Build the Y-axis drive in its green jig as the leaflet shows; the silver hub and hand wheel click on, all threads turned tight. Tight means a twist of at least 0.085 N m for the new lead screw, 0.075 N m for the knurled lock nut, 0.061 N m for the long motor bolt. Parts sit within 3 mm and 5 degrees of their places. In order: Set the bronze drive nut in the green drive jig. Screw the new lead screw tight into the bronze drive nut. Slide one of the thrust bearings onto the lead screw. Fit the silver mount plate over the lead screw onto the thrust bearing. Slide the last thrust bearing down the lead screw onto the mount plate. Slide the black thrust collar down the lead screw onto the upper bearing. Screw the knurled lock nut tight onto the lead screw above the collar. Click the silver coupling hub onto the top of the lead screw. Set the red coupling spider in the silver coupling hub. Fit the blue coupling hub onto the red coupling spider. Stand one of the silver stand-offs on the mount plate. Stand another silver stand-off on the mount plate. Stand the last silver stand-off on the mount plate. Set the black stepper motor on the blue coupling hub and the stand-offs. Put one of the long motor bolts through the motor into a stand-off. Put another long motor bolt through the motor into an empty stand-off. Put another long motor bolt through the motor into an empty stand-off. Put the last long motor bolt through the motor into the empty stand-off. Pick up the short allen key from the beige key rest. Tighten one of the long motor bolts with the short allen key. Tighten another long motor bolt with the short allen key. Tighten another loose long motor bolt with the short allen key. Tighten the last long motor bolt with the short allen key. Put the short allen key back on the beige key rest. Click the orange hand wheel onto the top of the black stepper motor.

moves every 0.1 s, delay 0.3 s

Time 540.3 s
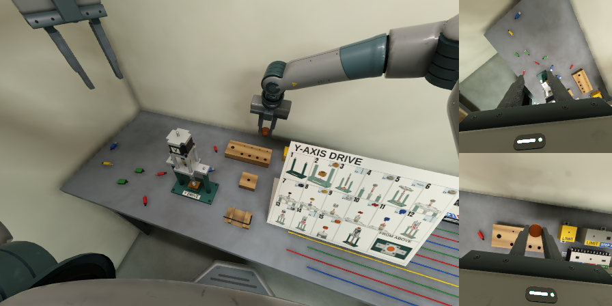C550 R536617382507597523595500469032e597517322 L421551356500600500570500572060e360512304 E509550

R461437470
R460437470
R460438469
R459440468e469466486
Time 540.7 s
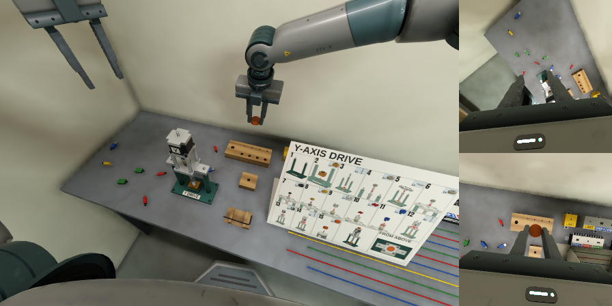C550 R523595372508597523595500469032e590502318 L421551356500600500570500572060e360512304 E509550

R454447465e464468486
R449455462e458471487
R443469458
R440481455
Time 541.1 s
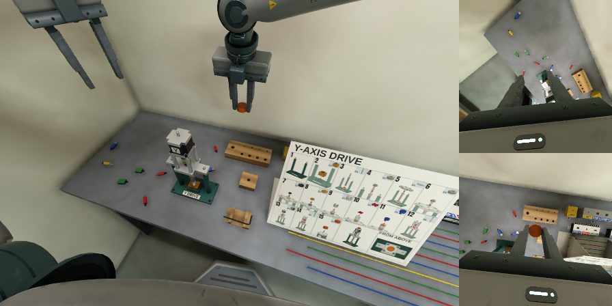C550 R509574362508597523595500469032e581490314 L421551356500600500570500572060e360512305 E509550

R438491454
R439497455
R447504460
R458511468e458499494
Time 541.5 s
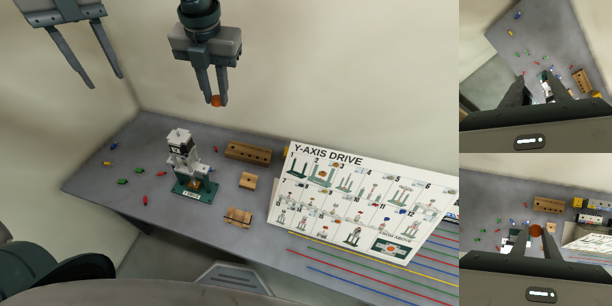C549 R489561348508597523595500469032e565480310 L421551357500600500570500572060e361512305 E509550

R474517479e471503498
R487520489e483506502
R496515495e493507504
Re497505503
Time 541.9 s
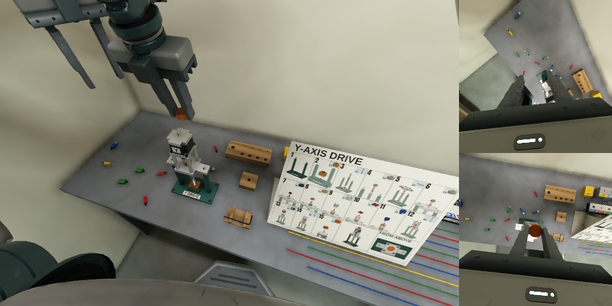C549 R470562335508597523595500469032e548478307 L421551357500600500570500572060e361512305 E509550

R501501499501500500500
hold
R501499498
hold
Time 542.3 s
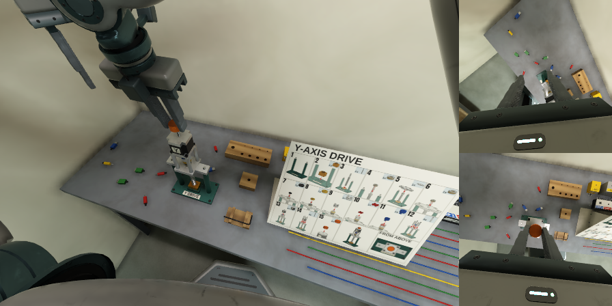C549 R467568332508597523595500469032e544480307 L421551357500600500570500572060e361512305 E509550

R501501499
R501504500
R501507500
R501507499
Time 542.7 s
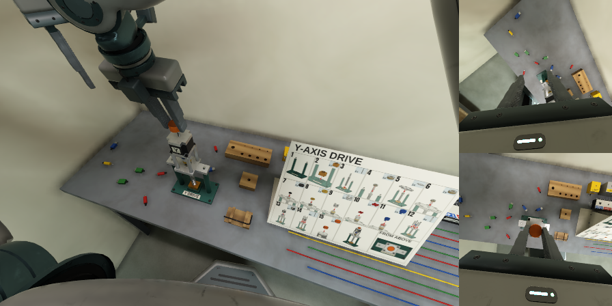C549 R467568332508597524595500469032e543479307 L421551357500600500570500572060e361512305 E509550

R501506499
R501505498
hold
R500501498
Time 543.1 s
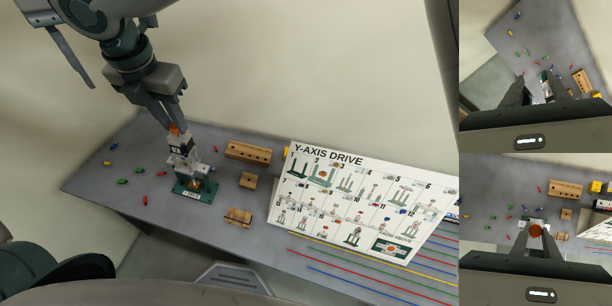C549 R467570332508597524595500469032e543480308 L421551357500600500570500572060e361512305 E509550

hold
hold
R501504498
R501508498
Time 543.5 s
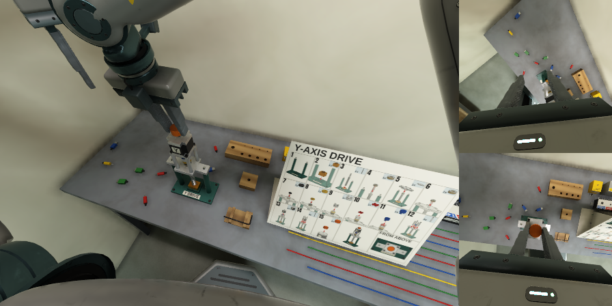C549 R467571332508597524595500469032e543481308 L421551357500600500570500572060e361512305 E509550

R501511498
R501511499
R501511499
R501513498
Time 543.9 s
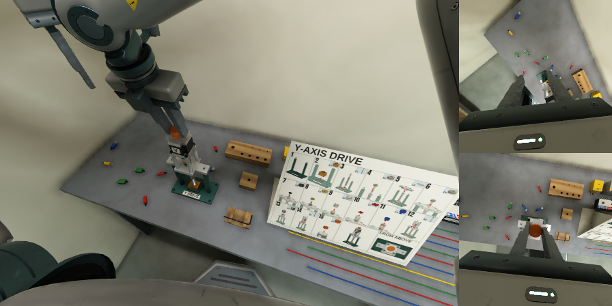C549 R466573332508597524595500469032e542481309 L421551357500600500570500572060e361512305 E509550

hold
hold
R501512499
hold
